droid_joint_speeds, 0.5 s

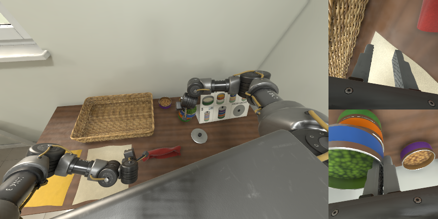R joints 67 42 -93 104 -66 -44 -22, 534 -293 169, 40 -9 -91, 22 98 0, 4. L joints 52 19 -128 115 20 -92 17, 366 99 95, 62 2 -79, -79 -1 -62, 30. Torso joints 928. Base. Camera 120 -24 815, 56 -19 -81, -32 -95 0

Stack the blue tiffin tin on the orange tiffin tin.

[-0.01, -0.02, 0.06, -0.22, 0.12, 0.09, -0.26, 1.00, 0.00, 0.00, 0.00, 0.00, 0.00, 0.00, 0.00, 0.72, -0.001, 0.000, 0.000, 0.000]
